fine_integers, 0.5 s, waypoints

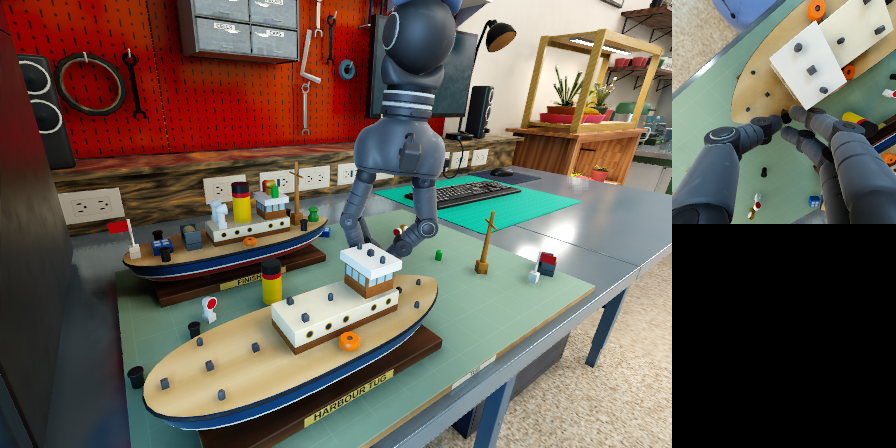R 630 -176 975, 1 8 -100, 55 83 8, 2, tips 0 -13 176, 15 16 179, -15 7 176. Camera 300 76 1174, 82 -44 -36, -47 -88 3
62958,-17618,97549,-9043,-29946,-1282,210,0,-1336,17629,1517,1577,17863,-1517,672,17624

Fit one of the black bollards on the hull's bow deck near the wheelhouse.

62938,-17667,96848,-9038,-29947,-1285,0,0,-822,17419,1517,736,17566,-1517,692,17672
